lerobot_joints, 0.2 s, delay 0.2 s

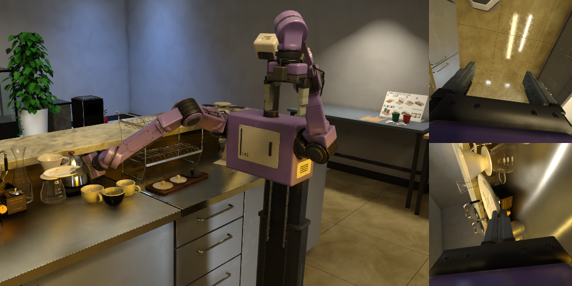R joints 115 -15 -40 82 -38 -28 30, 619 -545 207, 28 -84 -46, -15 43 -89, 3. L joints 158 -5 -30 50 76 -148 40, 484 329 581, 0 0 -100, 0 100 0, 94. Torso joints 840. Base. Camera 1440 919 773, -73 -64 -26, -67 75 3
{"right_j1.pos": 115.4, "right_j2.pos": -15.3, "right_j3.pos": -39.7, "right_j4.pos": 82.3, "right_j5.pos": -38.2, "right_j6.pos": -28.2, "right_j7.pos": 30.2, "right_grip.pos": 3, "left_j1.pos": 158.4, "left_j2.pos": -5.3, "left_j3.pos": -29.9, "left_j4.pos": 50.1, "left_j5.pos": 76.1, "left_j6.pos": -147.6, "left_j7.pos": 39.5, "left_grip.pos": 100, "t1.pos": 839.8, "forward.pos": 0.0, "left.pos": 0.0, "turn_left.pos": 0.0}

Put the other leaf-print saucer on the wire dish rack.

{"right_j1.pos": 132.4, "right_j2.pos": -10.2, "right_j3.pos": -39.1, "right_j4.pos": 89.2, "right_j5.pos": -36.7, "right_j6.pos": -32.2, "right_j7.pos": 18.8, "right_grip.pos": 0, "left_j1.pos": 158.5, "left_j2.pos": -5.4, "left_j3.pos": -30.0, "left_j4.pos": 50.2, "left_j5.pos": 76.0, "left_j6.pos": -147.4, "left_j7.pos": 39.3, "left_grip.pos": 100, "t1.pos": 839.9, "forward.pos": 0.1, "left.pos": 0.0, "turn_left.pos": 0.0}
